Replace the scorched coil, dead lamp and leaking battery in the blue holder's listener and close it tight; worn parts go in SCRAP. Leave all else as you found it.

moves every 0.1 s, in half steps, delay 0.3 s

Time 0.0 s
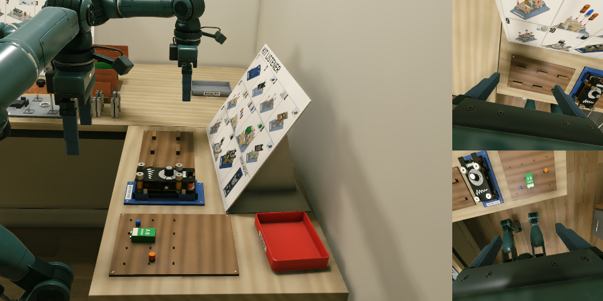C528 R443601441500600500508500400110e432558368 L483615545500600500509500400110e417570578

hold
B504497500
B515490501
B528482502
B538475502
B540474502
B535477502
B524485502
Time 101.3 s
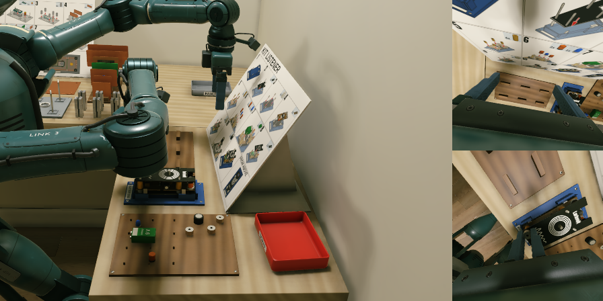C528 R463638482500600499597500477014e474584408 L504615535500600500510500400110e438570567

R500498500500620500500
R500500500500622500500
R500500500500622500500
R500500500500622500500
R500500500500622500500
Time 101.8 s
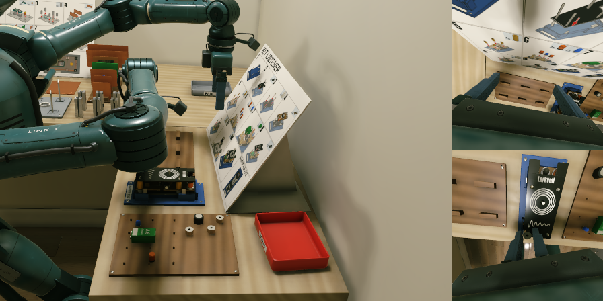C528 R463638482500600499529500404021e473582408 L504615535500600500510500400110e438570567

R500500500500622500500
R500500500500622500500e496478502
R500500500500622500500
R500500500500622500500
R500500500500622500500
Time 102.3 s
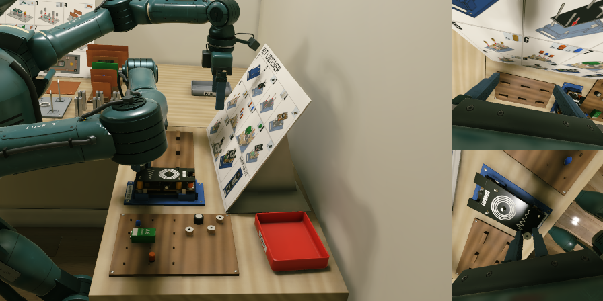C528 R463638482500600500427500432021e473579407 L504615535500600500510500400110e438570567

R500500502500622500500
R498500502500622500500
R500500500500622500500
R500500500502620500500
R500500498500622500500
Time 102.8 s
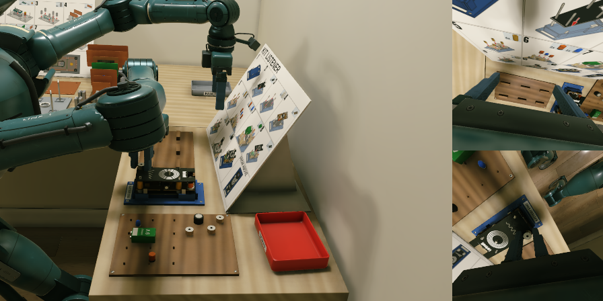C528 R463638482500600500407500537021e472574408 L504615535500600500510500400110e438570567

R500500500500622500500
R500500500500622500500e490472506
R500500500500620502500
R500498500500620502500
R500500500500618500500
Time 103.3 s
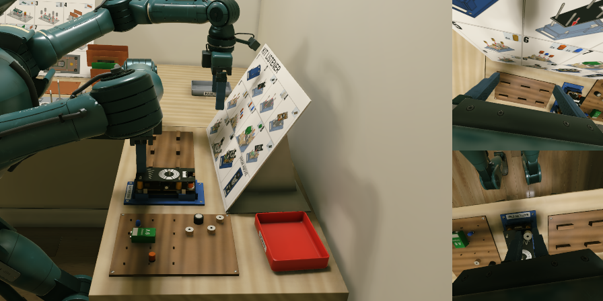C528 R463638482500600500492500600021e470569408 L504615535500600500510500400110e438570567

R500500500500598500500
R500500500500562500490
R500500500500488500500
R500500500500418500500
R500500500500384500500
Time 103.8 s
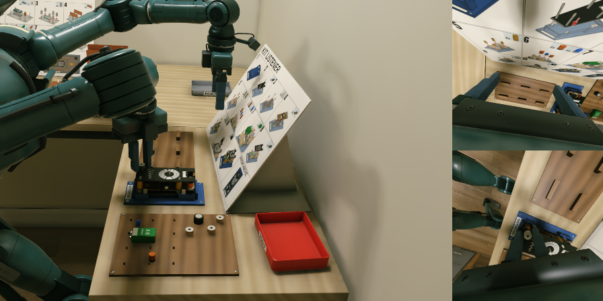C528 R463638482500600500579500561021e468562410 L504615535500600500510500400110e438570567

R500500500500380500500
R500500500500380500495
R500500500500378500500
R500500500500378500500
R500500500500378500500e506518496
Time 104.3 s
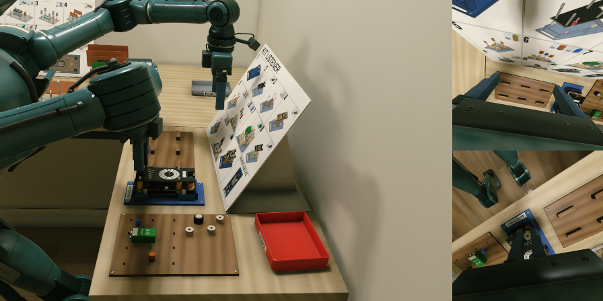C528 R463638482500600500512500599015e470566409 L504615535500600500510500400110e438570567

R500500500502380500500
R500500500502380500500
R500500500500378500500
R500500500500378500500
R500500500500378500500
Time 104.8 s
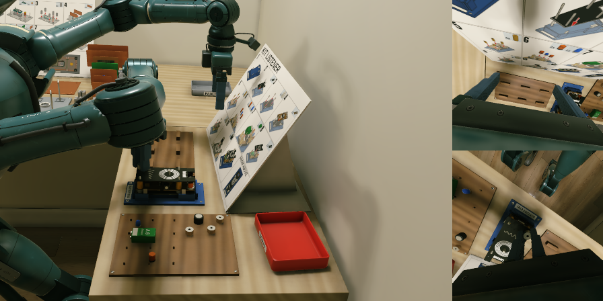C528 R463638482500600500416500554014e471572408 L504615535500600500510500400110e438570567

R500500500500378500500
R500500500500378500500e502510500
R500500500500378500500
R500500500500378500500
R500500500500378500500
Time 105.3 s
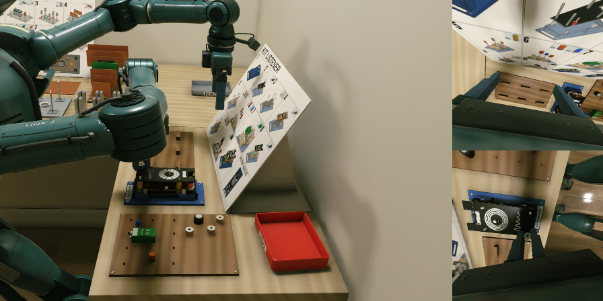C528 R463638482500600500409500458014e473578408 L504615535500600500510500400110e438570567

R500500500500378500500
R500500500500378500500
R500500500500378500500
R500500500500378500500
R500500500500378500500
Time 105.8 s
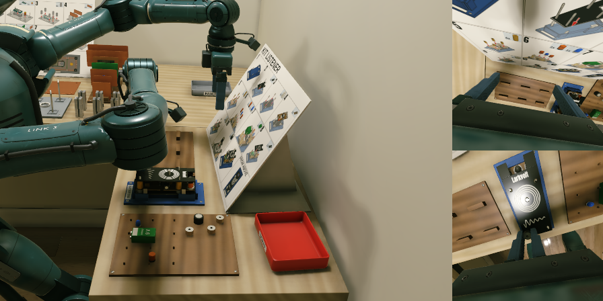C528 R463638482500600500498500400014e473581408 L504615535500600500510500400110e438570567

R500500500500382500500
R500500500500404500500
R500500500500430500500
R500500500500462500500
R500500498500486500500
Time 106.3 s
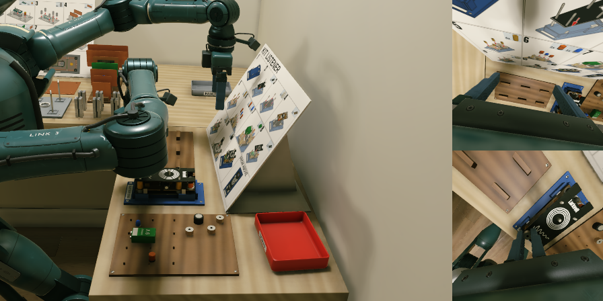C528 R463638482500600500589500454014e474584408 L504615535500600500510500400110e438570567

hold
hold
R500500500500550500510e498486502
R500500500500600500507
R500500500500620500500
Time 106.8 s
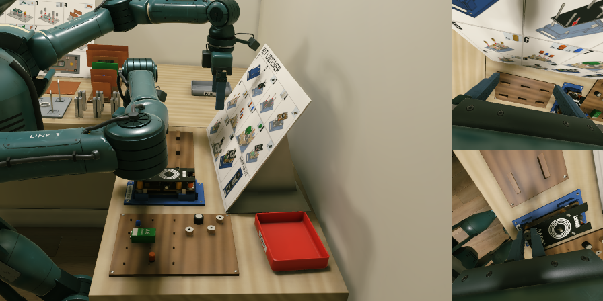C528 R463638482500600500599500486014e474585407 L504615535500600500510500400110e438570567

R500500500500622500500
R500500500500622502500
R498500500500622502500
R500500500500622500500
R500500500500620500500
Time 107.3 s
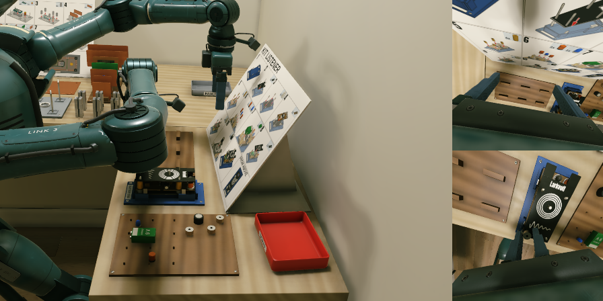C528 R463638482500600500549499413021e473582407 L504615535500600500510500400110e438571567

R500500500500620500500
R500500500500622500500
R500500502500622500500
R500500500500622500500
R500500500500622500500
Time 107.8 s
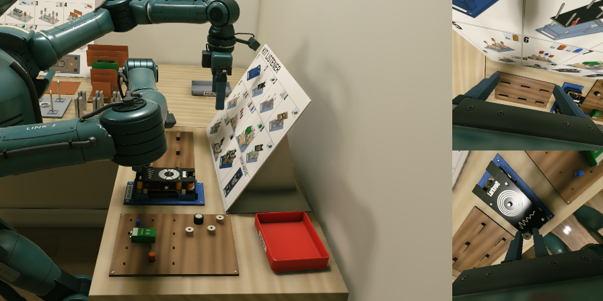C528 R463638481500600500444500417021e473579407 L504615535500600500510500400110e438571567

R500500500500622500500
R500500500500620500500e496478500
R500500500500620500500
R498500500500622500500
R500500500500622500500
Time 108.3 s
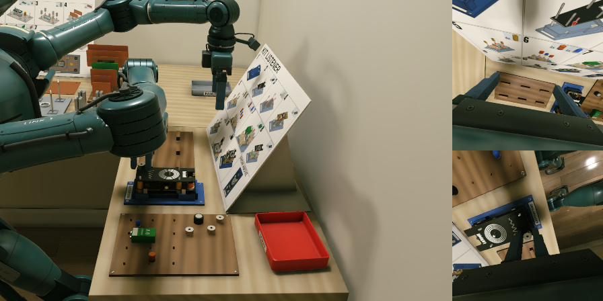C528 R463638482500600500401500515021e472576408 L504615535500600500510500400110e438571567

R500500500500622500500
R500500500500622500500
R500498502500622500500
R500498500500622500500e490472504
R500500500502622500500
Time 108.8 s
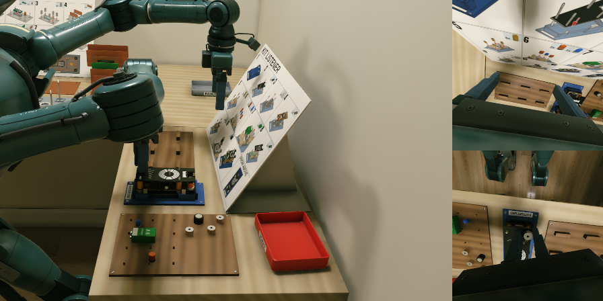C528 R463638482500600500470500595021e471570408 L504615535500600500510500400110e438570567

R500500500500618500500
R500500500500596502500
R500500500500562502490
R500500500500488500500
R500500500500418500500
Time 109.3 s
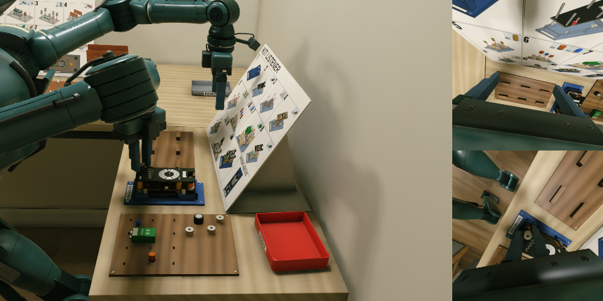C528 R463638482501600500570500571021e468564409 L504615535500600500510500400110e438570567

R500500500500386500500
R500500500500380498495
R500500500500378498500
R500500500500378500500
R502500500500378500500e506518496
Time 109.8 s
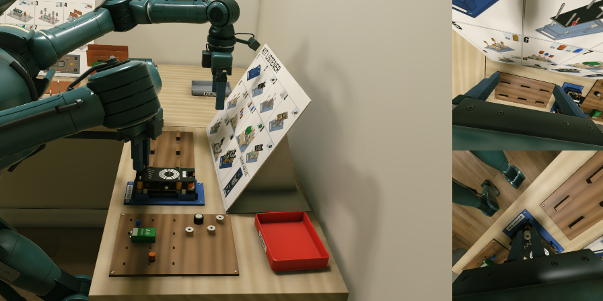C528 R463638482500600500534500594014e469566409 L504615535500600500510500400110e438570567

R500500500500378500500
R500500500502378500500
R500500500500378500500
R500500500500380500500
R500500500500378500500
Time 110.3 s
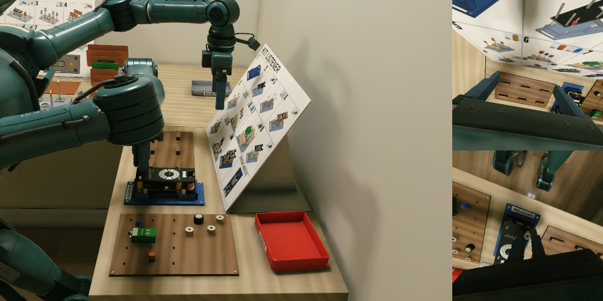C528 R463638482500600500438500578014e471571408 L504615535500600500510500400110e438570567

R500500500502378500500
R500500500500378500500
R500500500500380500500
R500500500500380500500e502510498
R500500500500378500500
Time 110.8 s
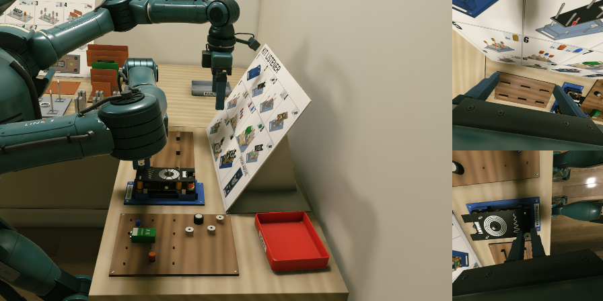C528 R463637482500600500405500468014e473577407 L504615535500600500510500400110e438570567

R500500500500378500500
R500500500500378500500
R500500500500378500500
R500500500500378500500
R500500500500378500500
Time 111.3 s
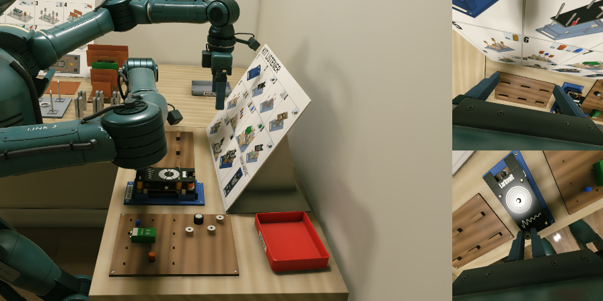C528 R463637482500600500476500403014e473580408 L504615535500600500510500400110e438570567

R500500500500378500500
R500500498500382500500
R500500498500404500500
R500500498500438500510
R500500498498510500507
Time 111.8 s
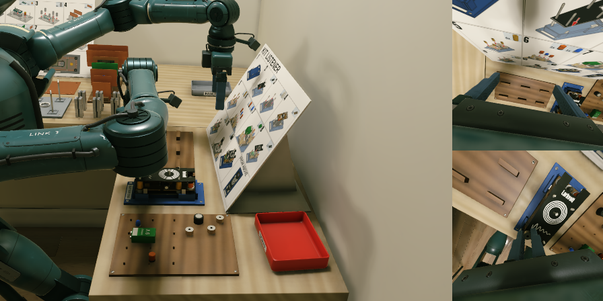C528 R463637482500600500584500445014e474584408 L504615535500600500510500400110e438570567

R500500500498580500500e498486504
R498500502500616500500
R498500500500622500500
R500500500500622502500
R502500500500622502500
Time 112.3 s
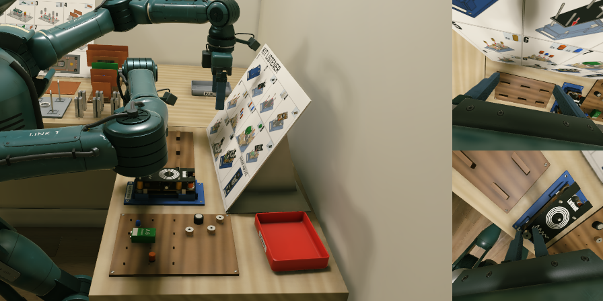C528 R463637481501600499588499453021e474584408 L504615535500600500510500400110e438570567

R500500500500622500500
R500500500500622500500
R500500500500622500500
R500500500500622500500
R500500500500622500500e496478502
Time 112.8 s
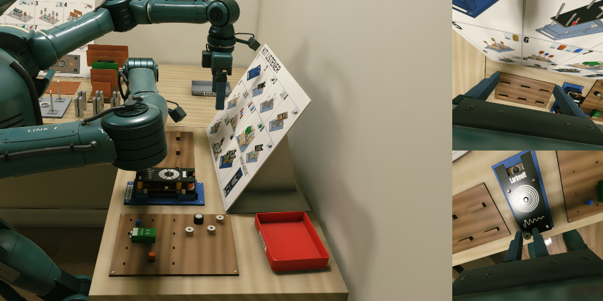C528 R463637481500600499485499401021e473581408 L504615535500600500510500400110e438570567

R500500500500620500500
R500500500500622500500
R498500500500622500500
R500500500500622500500
R500500502500622500500
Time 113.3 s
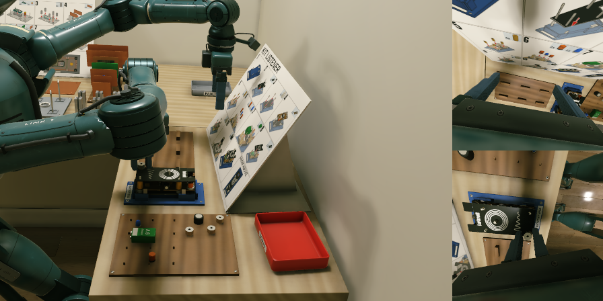C528 R463637482500600500405500470021e473577407 L504615535500600500510500400110e438570567

R500500500500622500500
R500500500500622500500
R500500500500622500500
R500500500500620500500
R500500500500620500500
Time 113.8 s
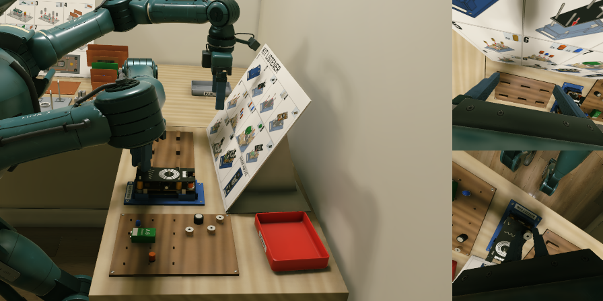C528 R463638482500600500424500565021e472572408 L504615535500600500510500400110e438570567

R500500500500622502500
R500500500500622502500e488468506
R500498500500618500500
R500498500500598500500
R500500500500570500500
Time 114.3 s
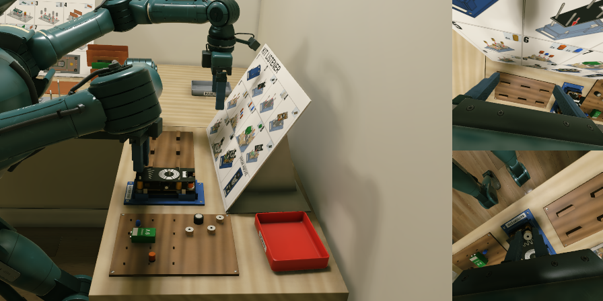C528 R463638482500600500536500593021e470567408 L504615535500600500510500400110e438570567

R500500500500538500500
hold
hold
hold
R500500500500450500490
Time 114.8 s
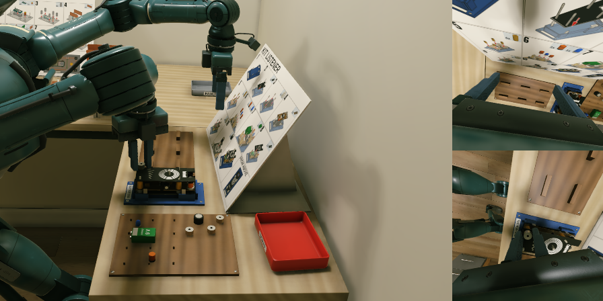C528 R463637482500600500585499552021e467561410 L504615535500600500510500400110e438570567

R500500500500400500500
R502500500500380500500
R500500500500378500500
R500500500500378500500
R500500500500378500495
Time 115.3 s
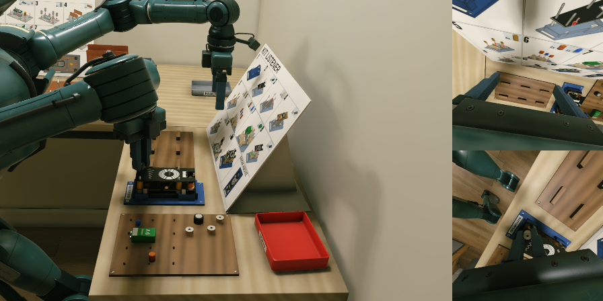C528 R463637482500600500553500585015e468563409 L504615535500600500510500400110e438570567

R500500500500378500504
R500500500502378500500
R500500500502380500500
R500500500500378500500
R500500500500378500500
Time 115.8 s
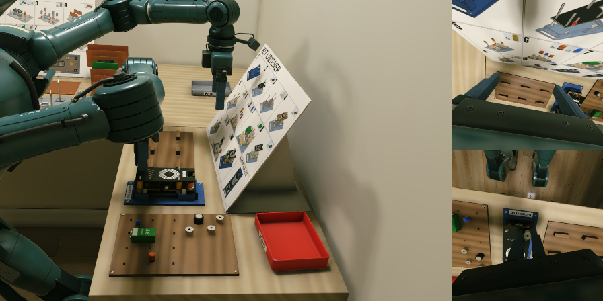C528 R463637482500600500447500585015e471571408 L504615535500600500510500400110e438570567

R500500500500378500500
R500500500502378500500
R500500500502378500500e502510498
R498500500500380500500
R498500500500380500500
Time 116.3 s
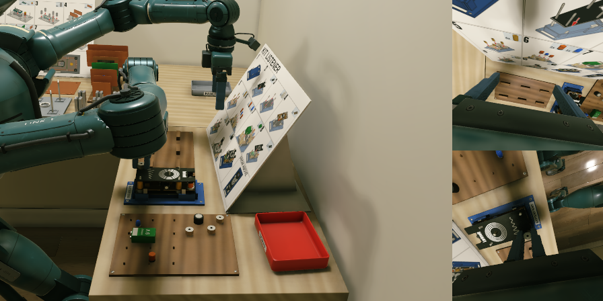C528 R463637482500600500400500501015e472576408 L504615535500600500510500400110e438570567

R500500500500378500500
R500500500500378500500
R500500500500378500500
R500500500500378500500
R500500500500378500500
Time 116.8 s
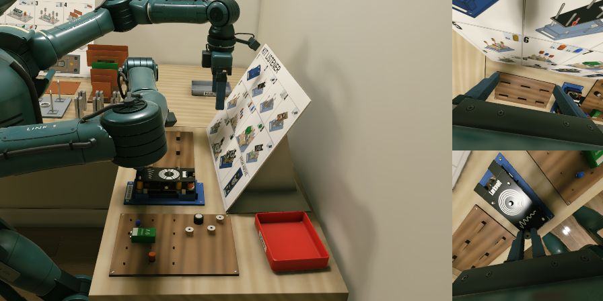C528 R463637482500600500465500406015e473580407 L504615535500600500510500400110e438570567

R500500500500378500500
R500500500500378500500
R500500500500384500500
R500500500500404500500e500500500
R500500500500438500510
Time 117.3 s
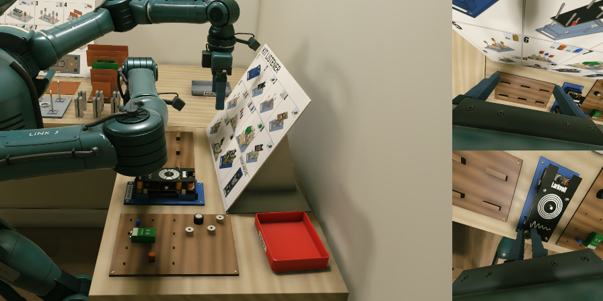C528 R463637482500600500561500421015e474583408 L504615535500600500510500400110e438570567

R500500500500510500506
R500500498500580500500
R500500498500616500500
R500500500500622500500
R500500502500622500500
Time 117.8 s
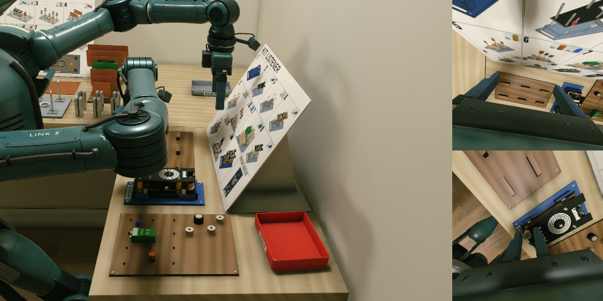C528 R463637482500600500593500462021e474584408 L504615535500600500510500400110e438570567

R500500500500622500500
R500500500500622502500
R500500500500622502500
R500500500500622500500
R500500500500622500500e498482496
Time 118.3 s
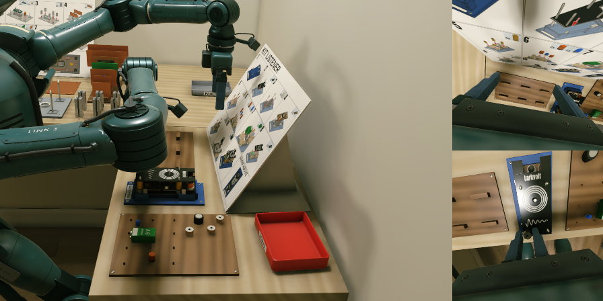C528 R463637482500600499518499402021e473582408 L504615535500600500510500400110e438570567

R500500500500622500500
R500500500500622500500
R500500500500622500500
R500500500500622500500
R500500500500622500500
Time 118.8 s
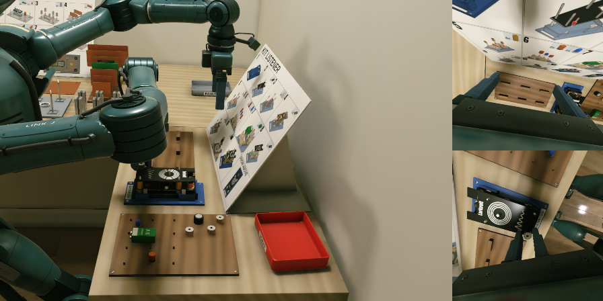C528 R463637482500600500413499450021e473578407 L504615535500600500510500400110e438570567

R500500500500620500500
R500500500500620500500e494476502
R500500500500622500500
R500500500500622500500
R500500500500622502500
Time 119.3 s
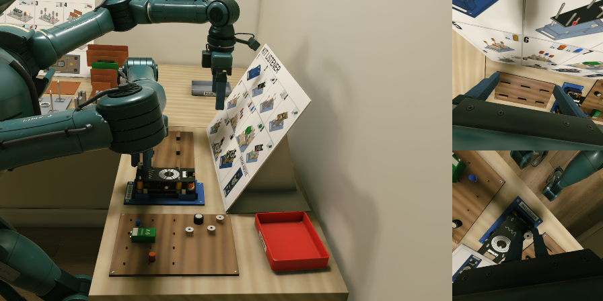C528 R463637482500600500417500556021e472574407 L504615535500600500510500400110e438570567

R500500500500622500500
R500498500500622500500
R500500500500620500500
R500500500500618500500
R500500500500598500500
